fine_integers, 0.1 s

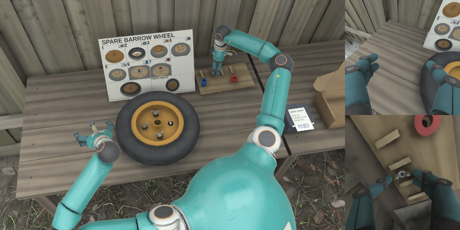R 562 -468 39, 0 0 -100, -63 77 0, 44, tips 0 -31 145, 12 30 147, -12 31 146. L 544 229 199, 81 -11 -58, -14 -99 -1, 105, tips 0 62 145, 12 -60 147, -12 -60 147. Base. Camera -115 394 1246, 42 -36 -84, -64 -77 1
56174,-46843,3926,-10529,29562,-30,4450,0,-3118,14546,1151,3029,14685,-1151,3054,14627,54351,22887,19913,27350,-2026,14090,10455,0,6160,14547,1151,-5997,14679,-1152,-6012,14664,0,0,0

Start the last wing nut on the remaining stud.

56183,-46813,3928,-10550,29550,-29,4297,0,-2866,14549,1151,2716,14682,-1151,2850,14630,54325,22883,19928,27347,-2025,14094,10454,0,6181,14499,1151,-6064,14670,-1152,-5991,14666,-8,6,0
